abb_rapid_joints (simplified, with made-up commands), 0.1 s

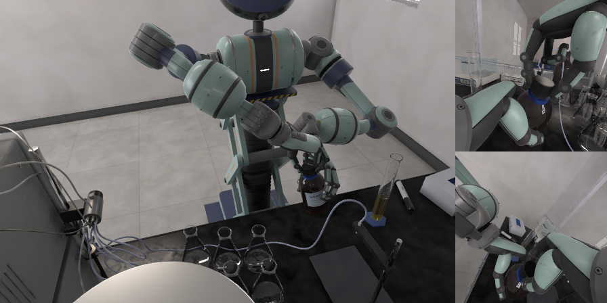R joints 130 27 -137 105 -9 16 122, 529 -9 1039, 7 21 -98, 32 92 22, 28, tips 15 21 124, 23 64 125, 6 65 125, -10 43 56. L joints 55 27 -73 125 -1 -92 121, 541 1 955, 50 -49 -71, -82 -53 -22, 61, tips 16 -11 125, 20 -86 127, 4 -87 126, -13 -87 122. Torso joints 379. Camera 1117 -346 1594, -79 15 -60, 23 97 -6
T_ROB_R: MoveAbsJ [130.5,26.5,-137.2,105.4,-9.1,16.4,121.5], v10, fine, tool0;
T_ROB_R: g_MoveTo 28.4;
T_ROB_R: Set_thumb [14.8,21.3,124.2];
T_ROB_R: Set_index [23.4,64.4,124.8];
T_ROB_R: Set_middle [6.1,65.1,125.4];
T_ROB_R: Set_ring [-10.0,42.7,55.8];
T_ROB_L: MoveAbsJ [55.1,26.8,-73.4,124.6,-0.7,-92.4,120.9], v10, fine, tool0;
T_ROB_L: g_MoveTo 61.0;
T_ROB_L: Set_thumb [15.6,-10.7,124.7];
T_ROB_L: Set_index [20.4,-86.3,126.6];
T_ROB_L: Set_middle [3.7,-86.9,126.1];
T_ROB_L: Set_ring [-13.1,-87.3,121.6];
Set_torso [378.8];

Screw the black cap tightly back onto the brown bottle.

T_ROB_R: MoveAbsJ [136.3,22.4,-143.6,111.1,-2.6,3.3,131.8], v300, fine, tool0;
T_ROB_R: g_MoveTo 13.0;
T_ROB_R: Set_thumb [16.0,36.5,121.2];
T_ROB_R: Set_index [22.8,56.7,122.1];
T_ROB_R: Set_middle [6.7,59.4,123.5];
T_ROB_R: Set_ring [-10.0,42.4,55.8];
T_ROB_L: MoveAbsJ [55.2,26.5,-73.5,124.7,-1.1,-92.9,120.9], v30, fine, tool0;
T_ROB_L: g_MoveTo 45.8;
T_ROB_L: Set_thumb [16.6,-54.7,111.7];
T_ROB_L: Set_index [20.6,-70.0,126.0];
T_ROB_L: Set_middle [5.2,-64.8,121.1];
T_ROB_L: Set_ring [-13.1,-82.3,121.6];
